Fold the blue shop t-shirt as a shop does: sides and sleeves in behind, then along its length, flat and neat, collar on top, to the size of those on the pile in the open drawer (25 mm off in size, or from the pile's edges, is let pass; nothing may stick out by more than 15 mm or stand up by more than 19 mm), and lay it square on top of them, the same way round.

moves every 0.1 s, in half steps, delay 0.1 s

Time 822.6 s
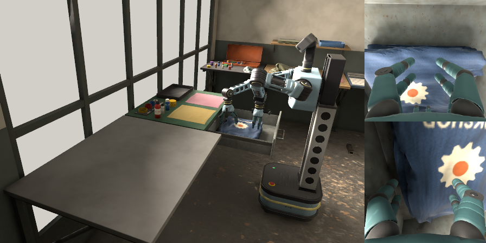C524 R591713733511599488592485463106t519439631i519561631m481561632r481439631e655641765 L638709712499600500462500407040t518528631i519472631m481472631r481528631e615607657

R500510500t500496500i500504500m500504500r500496500
R502510501
R502510501
R502508501
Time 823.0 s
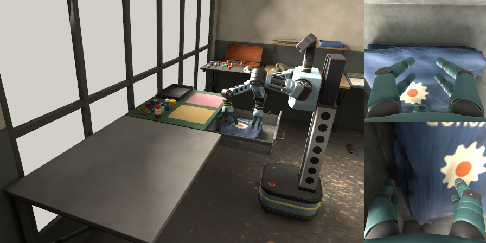C524 R591714733512599488592485463112t519434631i519566631m481566631r481434631e655642763 L638709712499600500462500407040t518528631i519472631m481472631r481528631e615607657

R502508501
R502506501
R502506501
R503506499
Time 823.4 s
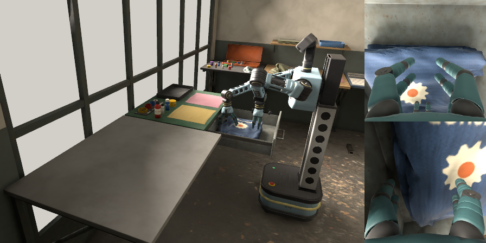C524 R590716733512599488592485463112t519434631i519566631m481566632r481434631e655642761 L638709712499600500462500407040t518528631i519472631m481472631r481528631e615607657

R504506501
R504506501
hold
R504502501
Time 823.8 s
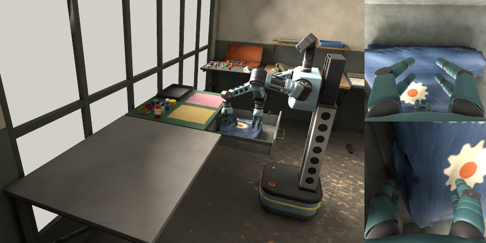C524 R590717733511599488592485463112t519434631i519566631m481566632r481434631e656643759 L638709712499600500462500407040t518528631i519472631m481472631r481528631e615607657

hold
R504500501
hold
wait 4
R507498500
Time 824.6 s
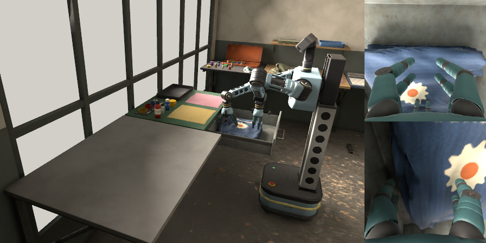C524 R590718733512599488592485463112t519434631i519566631m481566632r481434631e656643759 L638709712499600500462500407040t518528631i519472631m481472631r481528631e615607657

R508498498
R510498500
R510498500
R511498498
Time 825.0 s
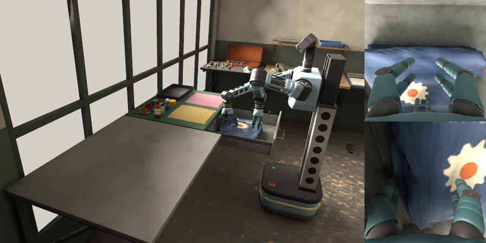C524 R591718733511599488592485463112t519434631i519566631m481566632r481434631e656643762 L638709712499600500462500407040t518528631i519472631m481472631r481528631e615607657

R511498498
R511498498
R511498498
R513500499
